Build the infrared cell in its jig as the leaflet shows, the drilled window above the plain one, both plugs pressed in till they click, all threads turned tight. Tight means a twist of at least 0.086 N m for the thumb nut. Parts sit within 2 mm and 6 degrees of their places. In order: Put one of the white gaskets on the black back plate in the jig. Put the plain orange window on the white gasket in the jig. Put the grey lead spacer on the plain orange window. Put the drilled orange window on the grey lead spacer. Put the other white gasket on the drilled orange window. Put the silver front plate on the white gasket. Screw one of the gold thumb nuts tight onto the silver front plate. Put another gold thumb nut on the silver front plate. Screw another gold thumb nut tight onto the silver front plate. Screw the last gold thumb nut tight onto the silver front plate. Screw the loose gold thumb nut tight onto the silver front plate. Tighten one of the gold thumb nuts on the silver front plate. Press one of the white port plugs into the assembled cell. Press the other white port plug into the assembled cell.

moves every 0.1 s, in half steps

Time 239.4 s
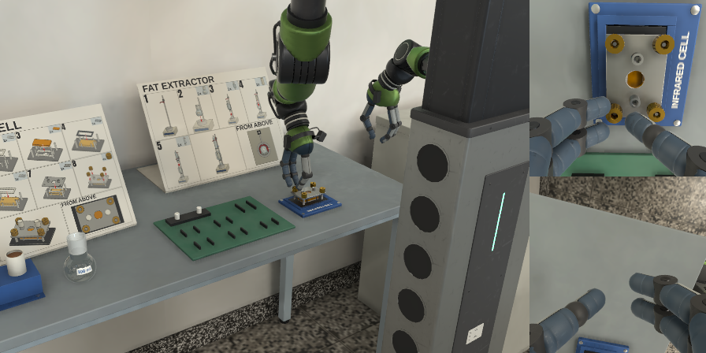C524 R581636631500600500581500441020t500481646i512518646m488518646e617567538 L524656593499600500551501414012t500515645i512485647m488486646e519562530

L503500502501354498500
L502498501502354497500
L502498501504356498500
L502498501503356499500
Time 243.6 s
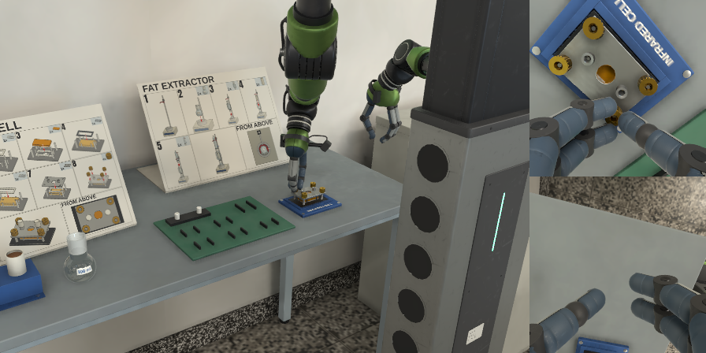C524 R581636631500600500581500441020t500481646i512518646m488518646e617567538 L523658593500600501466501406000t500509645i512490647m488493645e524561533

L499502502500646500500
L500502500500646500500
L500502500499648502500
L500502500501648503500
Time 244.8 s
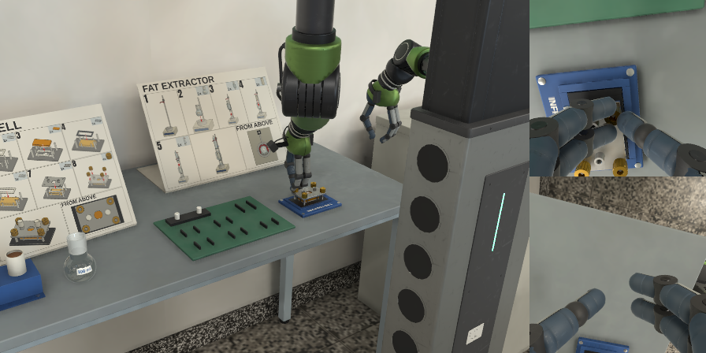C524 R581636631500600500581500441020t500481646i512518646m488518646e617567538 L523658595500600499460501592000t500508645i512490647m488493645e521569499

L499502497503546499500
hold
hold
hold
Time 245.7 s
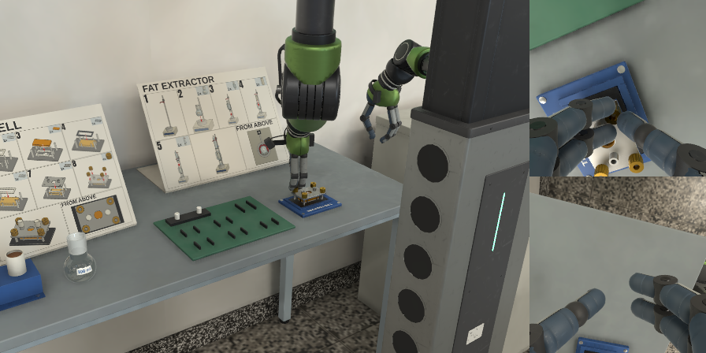C524 R581636631500600500581500441020t500481646i512518646m488518646e617567538 L523657595500600500486500599001t500508645i512489647m488492645e521569497

L499490497500468500500t500504500i500496500m500495500
L499494497500438500500m500497500
L499496497500414500500t500505500i500498500
L498498499499392502500m500499501
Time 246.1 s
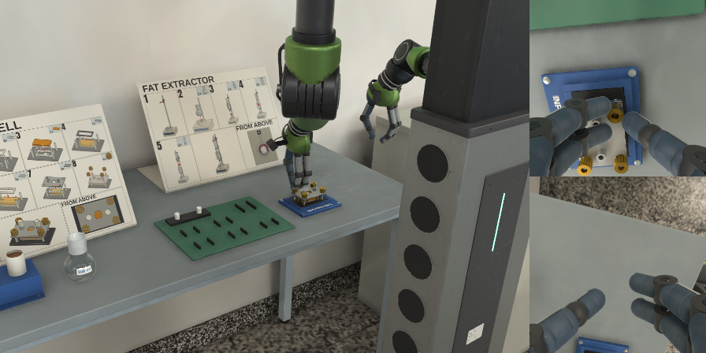C524 R581636631500600500581500441020t500481646i512518646m488518646e617567538 L523656594501600500452501588009t500513645i512486647m488489645e521569498

L498498499499372502500m500498501
L498498499501360503500
L499498497501356503500i500501499
L499498497501356503500
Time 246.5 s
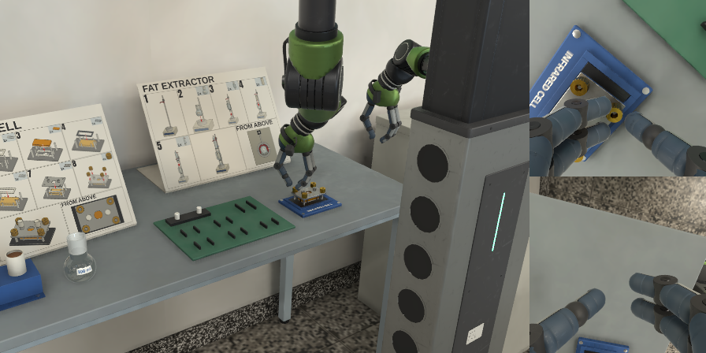C524 R581636631500600500581500441020t500481646i512518646m488518646e617567538 L523656594501600500403501525011t500515645i512486647m488487646e524568509

L500498496499354502500
L501498494498354499500
L501498494498356499500
L501498494498356499500
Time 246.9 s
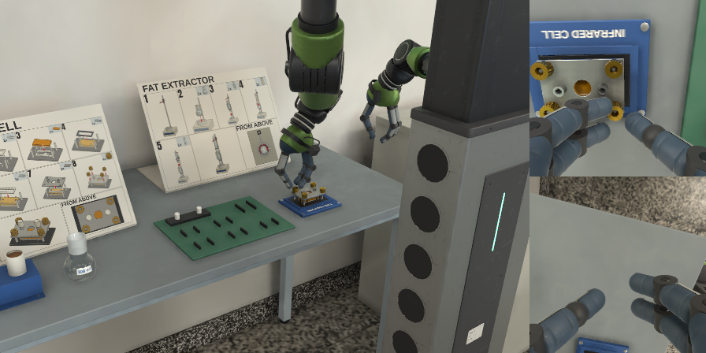C524 R581636631500600500581500441020t500481646i512518646m488518646e617567538 L523656594500600502418501443011t500515645i512487646m488487646e526565523

L503498495497356498500
L506498494497354498500
L505498496498354496500
L505498496499356497500
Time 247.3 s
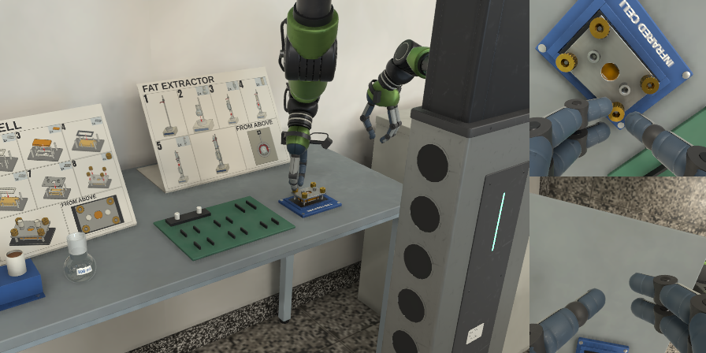C524 R581636631500600500581500441020t500481646i512518646m488518646e617567538 L523656593499600501479501402011t500515645i512487646m488487646e523561533

L505498496499356497500
L504498498499356497500
L504498498500354496500
L504498500500354496500
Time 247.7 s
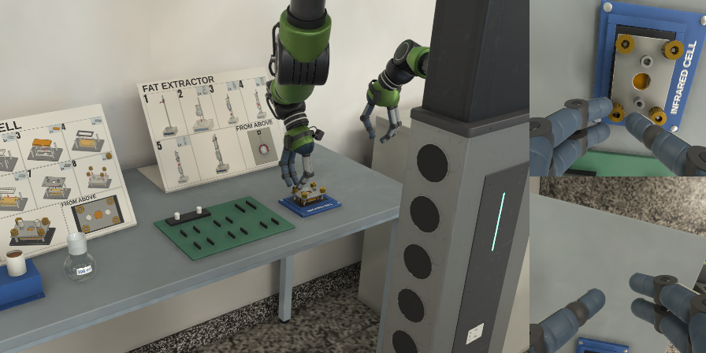C524 R581636631500600500581500441020t500481646i512518646m488518646e617567538 L524656593499600500568501427011t500515645i512487646m488487646e519563530

L504500500502356497500
L503498502501356498500
L502498501501356498500
L502498501503354499500
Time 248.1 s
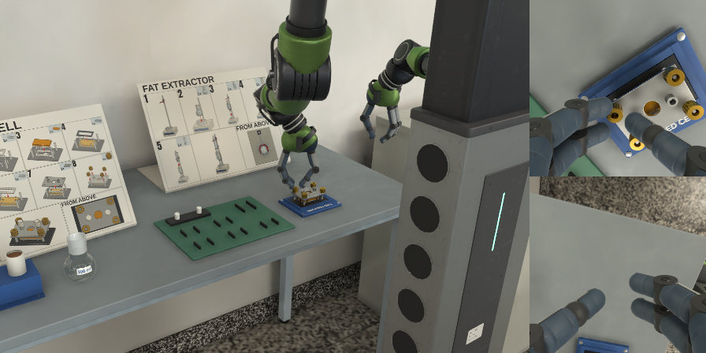C524 R581636631500600500581500441020t500481646i512518646m488518646e617567538 L524656594499600499600501492011t500515645i512487646m488487646e518567517

L499500502503354499500
L499498502503356499500
L499498502504362500500
L499498502504376500500
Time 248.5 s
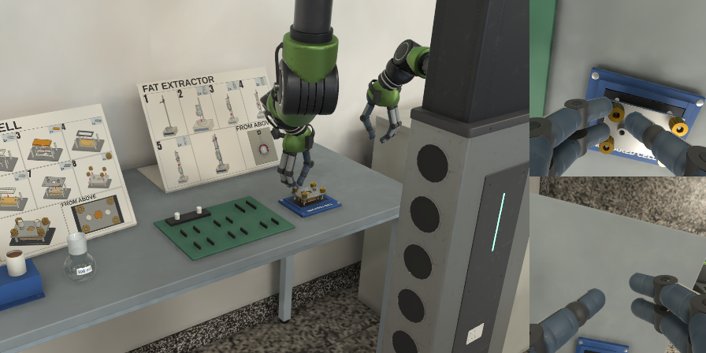C524 R581636631500600500581500441020t500481646i512518646m488518646e617567538 L524656594500600498564502577011t500515645i512487646m488487646e520569503

L499498502504390500500
L499498502504402500500
L499502502504430500500
L502510501504462500500t500498500i500501500m500501500
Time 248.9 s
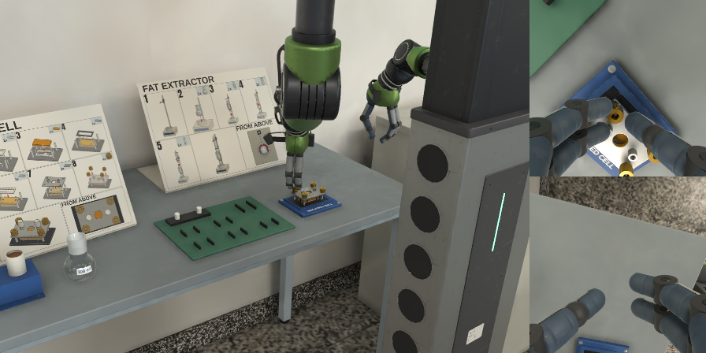C524 R581636631500600500581500441020t500481646i512518646m488518646e617567538 L523656594501600499520501598011t500515645i512487646m488487646e521569497

L502510501t500496500i500504500m500504500
Lt500496500
Lt500496500i500504500m500504500
L501500498t500496500i500499500m500499500
Lt500495500
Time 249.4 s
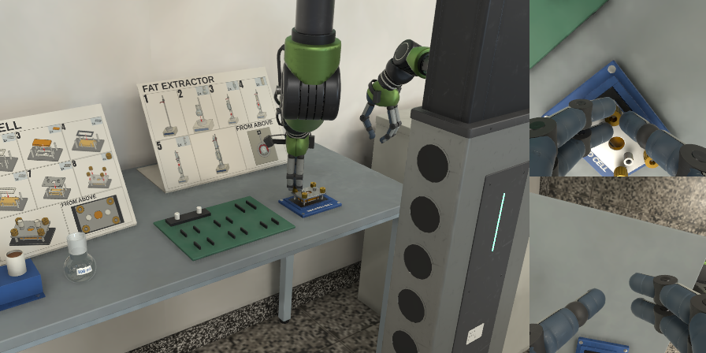C524 R581636631500600500581500441020t500481646i512518646m488518646e617567538 L523657595500600500514500599004t500509646i512489646m488489646e521569497

Lt500498499i500502499m500502499
Lt500496497i500506498m500506498
hold
Lt500496498
Li500504499m500504499
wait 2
L501502498499530502500
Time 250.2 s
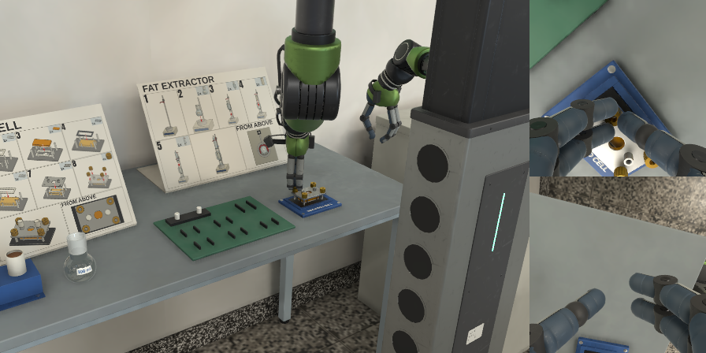C524 R581636631500600500581500441020t500481646i512518646m488518646e617567538 L523658595500600500514500599000t500509644i512491646m488491646e521569497

L502502497499560502500
L502502497500582500500
L503502495500602500500
L503502495501618498500
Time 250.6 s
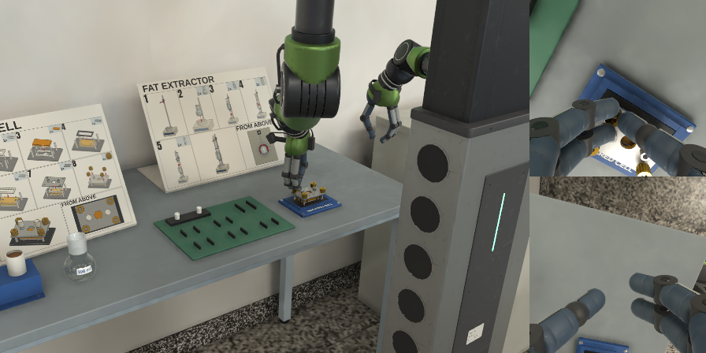C524 R581636631500600500581500441020t500481646i512518646m488518646e617567538 L524658594499600500552501585000t500509645i512493646m488492646e521569500

L503502495501634498500
L503500495499642497500
L501500494499644497500
L501500494498646499500
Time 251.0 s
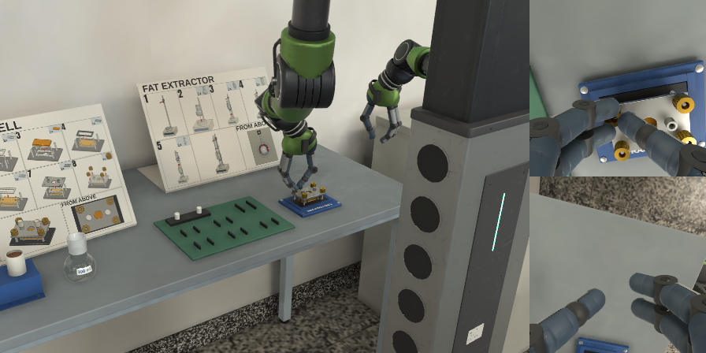C524 R581636631500600500581500441020t500481646i512518646m488518646e617567538 L524658594499600501598501521000t500509645i512493645m488492646e519568511

L499500495498646499500
L499500495498646499500
L499500495498644499500
L499500495497644501500
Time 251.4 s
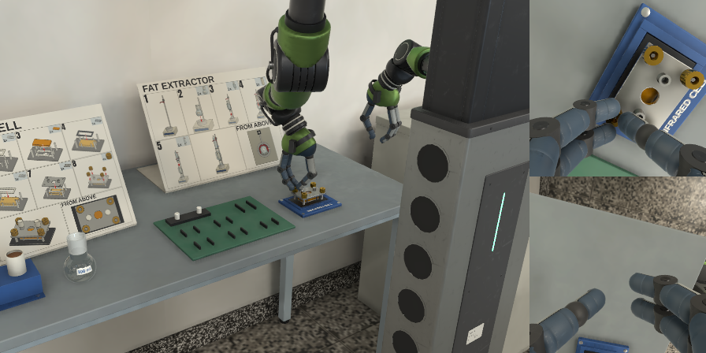C524 R581636631500600500581500441020t500481646i512518646m488518646e617567538 L524658593500600502580501440000t500509645i512493645m488492646e518564526

L496500495497646501500
L495500497497646501500
L497500498497646501500
L497500498499646502500
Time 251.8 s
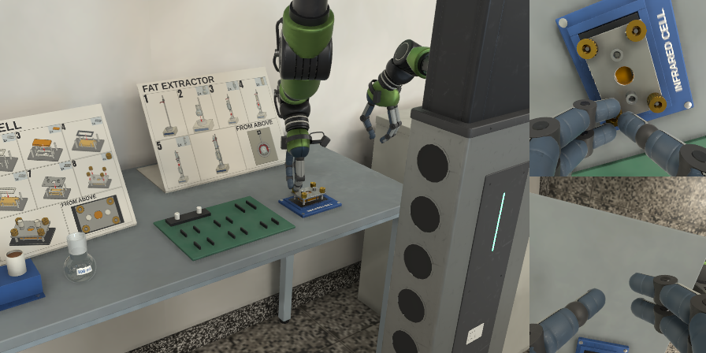C524 R581636631500600500581500441020t500481646i512518646m488518646e617567538 L523658593501600501507501400000t500509645i512493645m488492646e521561534

L497500498499646502500
L496500500499646502500
L497500501501646503500
L499500502501646503500
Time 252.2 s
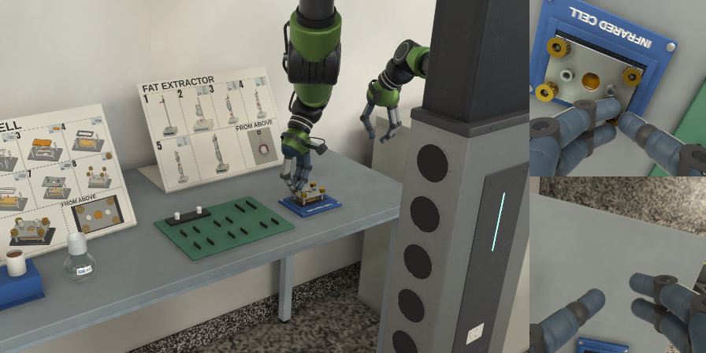C524 R581636631500600500581500441020t500481646i512518646m488518646e617567538 L523658593502600500429501429000t500509645i512493645m488492646e525563529

L499500502501646503500
L499502502501646503500
L499502502501646503500
L502500501503646502500
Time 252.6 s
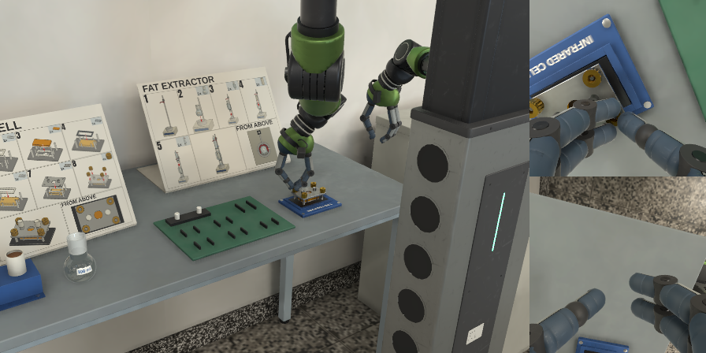C524 R581636631500600500581500441020t500481646i512518646m488518646e617567538 L522658594501600499400501507000t500509645i512493645m488492646e525567516

L502500501502646501500
L503502499503646499500
L503502499504634500500
L503502499504618500500
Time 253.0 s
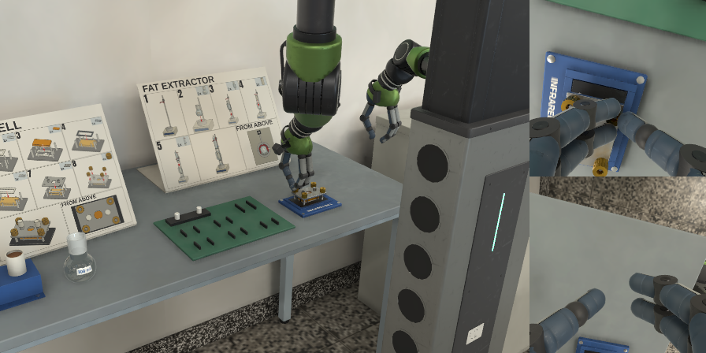C524 R581636631500600500581500441020t500481646i512518646m488518646e617567538 L523658594501600498432502573000t500509645i512493645m488493646e522569502

L504502498504602500500
L501500498504576500500
L501500498503544499500
hold
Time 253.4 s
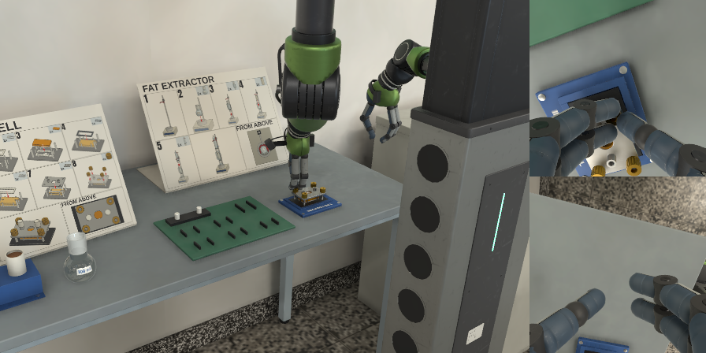C524 R581636631500600500581500441020t500481646i512518646m488518646e617567538 L523657595500600500483500599000t500508644i512493645m488493646e521569498

hold
L499502497
hold
hold
L499498497t500501500i500499500m500499500
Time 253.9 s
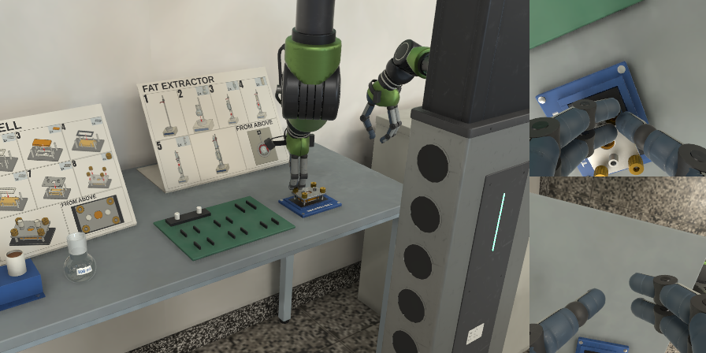C524 R581636631500600500581500441020t500481646i512518646m488518646e617567538 L523657595500600500486500599000t500507644i512493645m488493645e521569497

L499496497t500505501i500496501m500496501
L499490497t500507501i500494501m500494501
L499488497500494500500t500506501m500494501
L499490497500466500500
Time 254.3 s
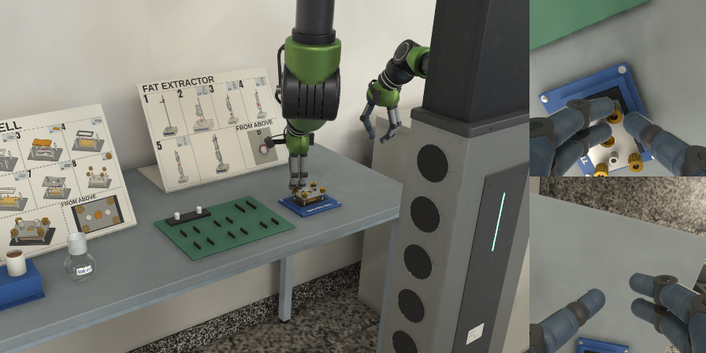C524 R581636631500600500581500441020t500481646i512518646m488518646e617567538 L523656595501600500483500599009t500514645i512488646m488488646e521569497

L499494497500436500500
L498496499502410501500
L498498499501388503500
L498498499501372503500
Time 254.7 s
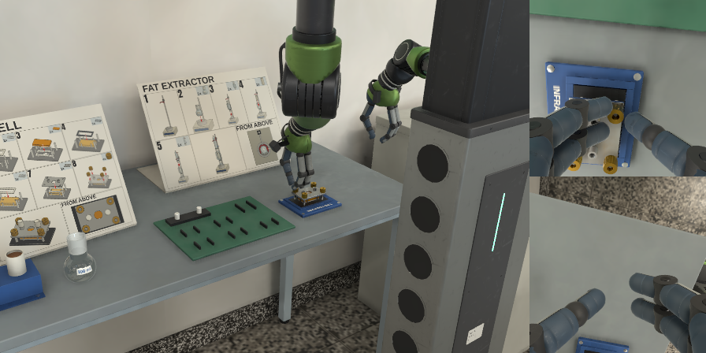C524 R581636631500600500581500441020t500481646i512518646m488518646e617567538 L523656594501600499435501576011t500515645i512487646m488486647e522569500

L498498499502360501500
L499498497502356501500
L500498496499356502500
L500498496497356501500
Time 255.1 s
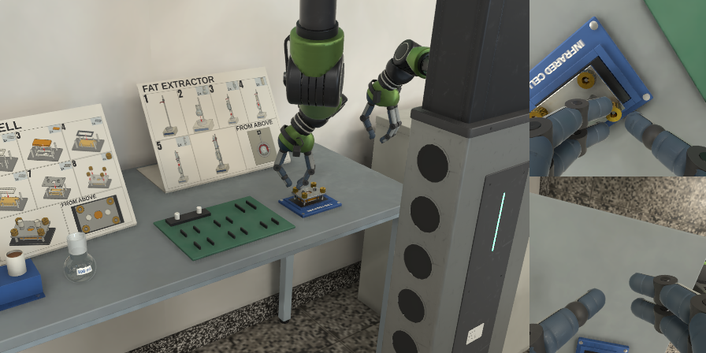C524 R581636631500600500581500441020t500481646i512518646m488518646e617567538 L522656594501600501400501502011t500515645i512487646m488486647e524568512

L501498494497356501500
L501498494498354499500
L503498495498354499500
L503498495497356498500
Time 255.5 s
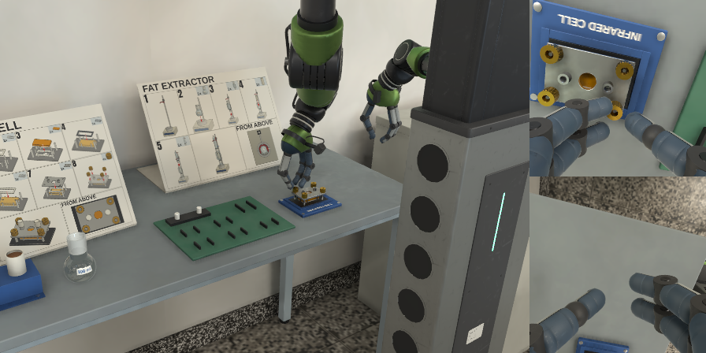C524 R581636631500600500581500441020t500481646i512518646m488518646e617567538 L523656594499600502433501425011t500515645i512487646m488486647e525564527

L503498495497356498500
L505498496498356496500
L505498496499356497500
L505498496499356497500
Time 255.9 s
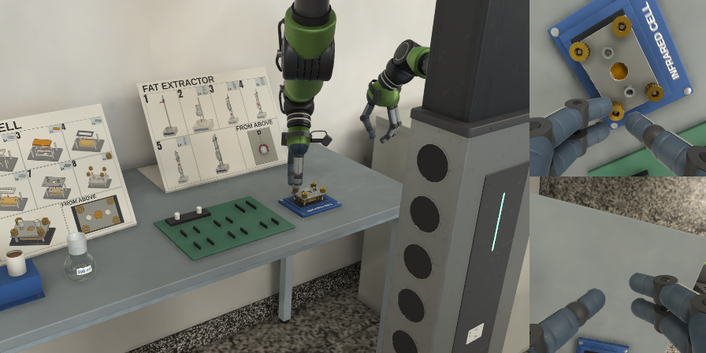C524 R581636631500600500581500441020t500481646i512518646m488518646e617567538 L523656593499600501502501400011t500515645i512487646m488486647e522561533

L504498498499354497500
L504498498499354497500
L504498500502354497500
L503500499502356497500
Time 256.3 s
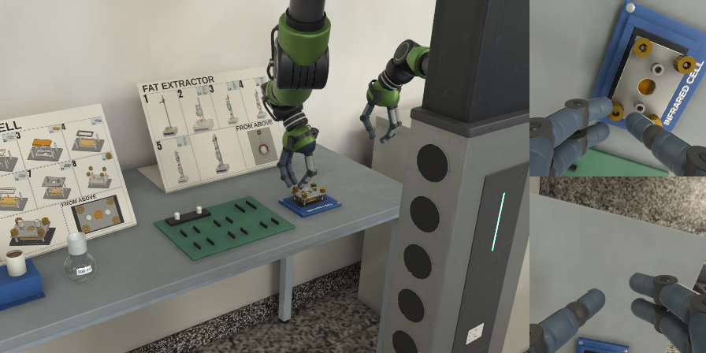C524 R581636631500600500581500441020t500481646i512518646m488518646e617567538 L524656593499600500583501445011t500515645i512487646m488486647e518564526

L502500501502356497500
L501498503501356498500
L501498503503354499500
L501498503503354499500
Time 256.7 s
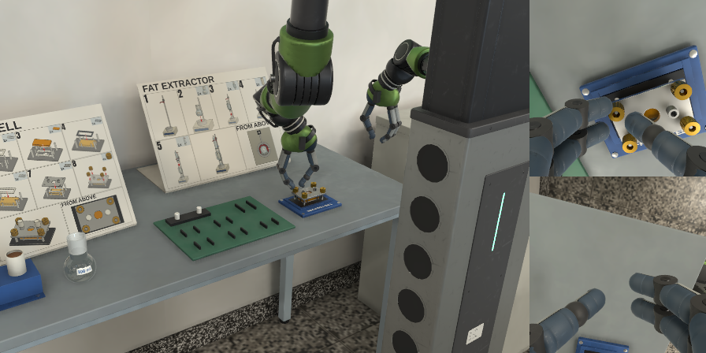C524 R581636631500600500581500441020t500481646i512518646m488518646e617567538 L524656594499600499599501516011t500515645i512487646m488486647e518568513

L499498502503356499500
L499498502504362500500
L499498502504376500500
L499498502506392501500
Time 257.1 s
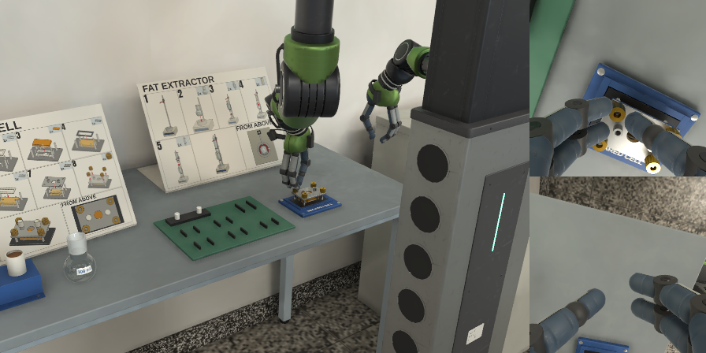C524 R581636631500600500581500441020t500481646i512518646m488518646e617567538 L523656594500600498549502587011t500515645i512487646m488486647e521569500

L499498502504406500500
L499504502504434500500
L502508501t500497500i500503500m500503500
L502510501502488501500t500496500i500505500m500505500
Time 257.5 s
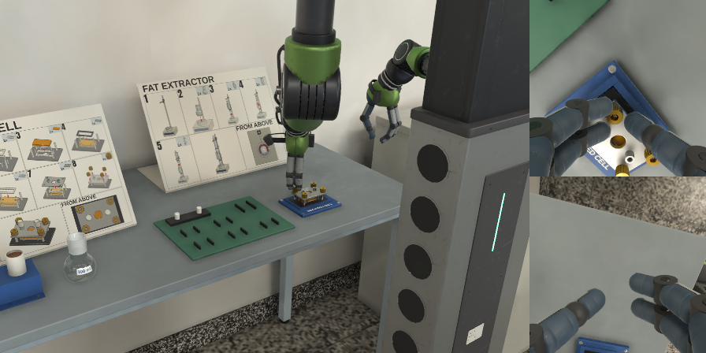C524 R581636631500600500581500441020t500481646i512518646m488518646e617567538 L523657595501600500515500599009t500513645i512488647m488488647e521569497

Lt500496500
Lt500495500i500505500m500505500
Lt500495500i500505500m500501500
L501500498t500498500i500505500
Lt500498498i500502498m500504498
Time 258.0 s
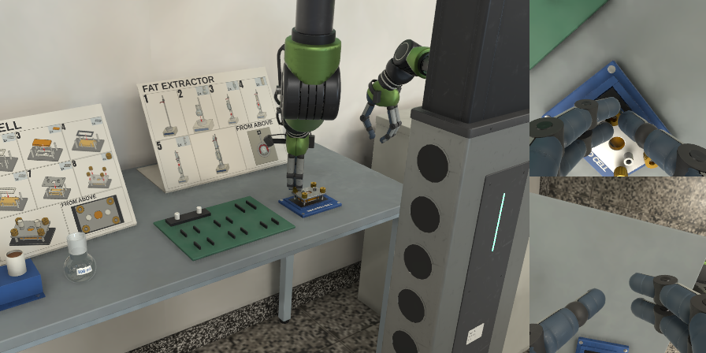C524 R581636631500600500581500441020t500481646i512518646m488518646e617567538 L523657595500600500514500599000t500509645i512494646m488491647e521569497

Lt500496497i500503498m500506497
Li500502498
Lt500495499i500503499m500505499
Lm500505499
Lt500497499
Lt500496498i500502499m500506498
Li500503499
Lt500495498m500507497
L499502497500512500500i500504498
L500502496500540500500
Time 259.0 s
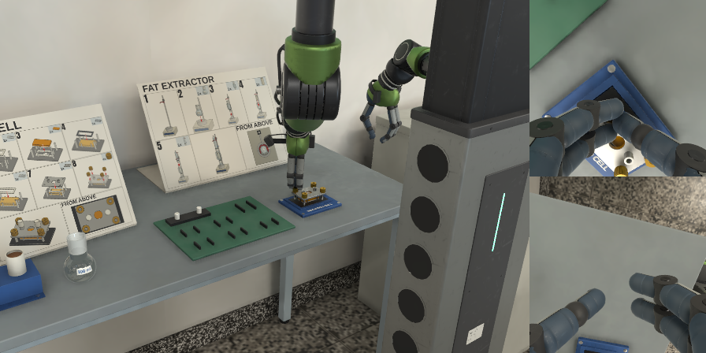C524 R581636631500600500581500441020t500481646i512518646m488518646e617567538 L524657595500600500516500599000t500504643i512496645m488494645e521569497

L500504496500568500500
L502502497500590500500
L502504497500608500500i500503499
L502504497500626500500
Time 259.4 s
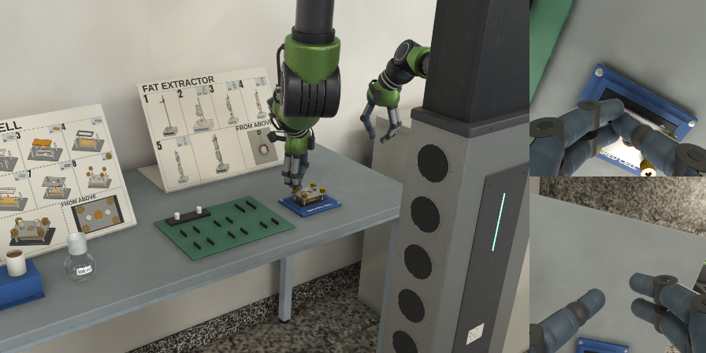C524 R581636631500600500581500441020t500481646i512518646m488518646e617567538 L524657594500600499551501586000t500504643i512496645m488495645e521569501

L501504494501638498500
L501502494501644498500
L500502496499644497500
L499502495498646499500
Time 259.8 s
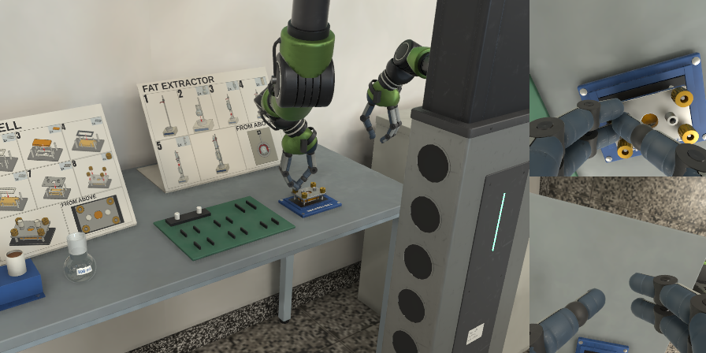C524 R581636631500600500581500441020t500481646i512518646m488518646e617567538 L524657594499600501597501523000t500504643i512496645m488495645e518567513

L499502495498646499500
L499502495498646499500
L499502495498646499500
L498502496497646501500
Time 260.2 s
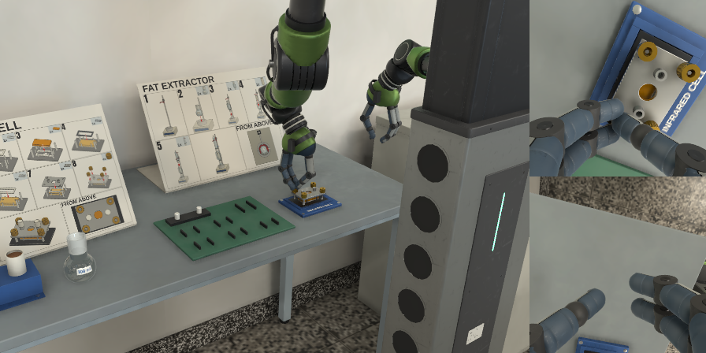C524 R581636631500600500581500441020t500481646i512518646m488518646e617567538 L524657593500600501575501433000t500504643i512496645m488495645e518563527

L498502496497646501500
L497502498497644501500
L497502498499644502500
L497502498499646502500
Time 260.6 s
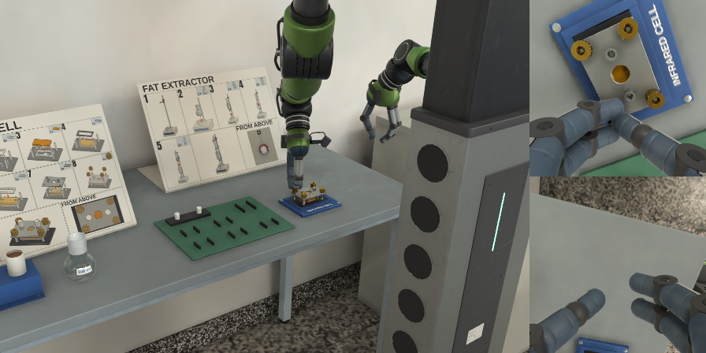C524 R581636631500600500581500441020t500481646i512518646m488518646e617567538 L523657593500600501499501400000t500504643i512496645m488495645e522561534

L496502500499646502500
L497502501499646502500
L497502501499646502500
L499502502500646500500
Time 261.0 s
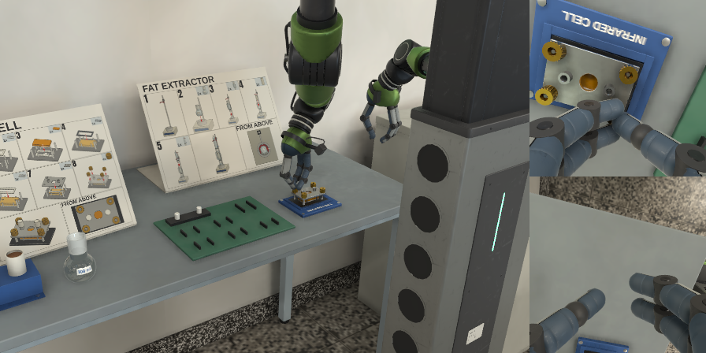C524 R581636631500600500581500441020t500481646i512518646m488518646e617567538 L523657593501600500424501435000t500504643i512496645m488496645e525563528

L499502502502646501500
L499502502502646501500
L502502501502646501500
L502502501502646501500
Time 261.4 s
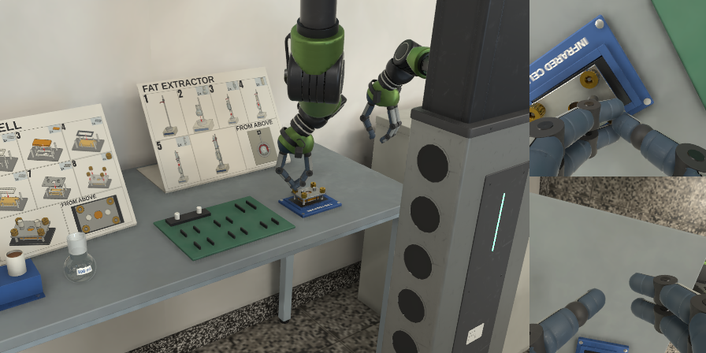C524 R581636631500600500581500441020t500481646i512518646m488518646e617567538 L522657594501600500400501505000t500504643i512496645m488496645e525567514

L503502499502648501500
L503502499502644501500
L503502499503628502500
L502502497504610500500
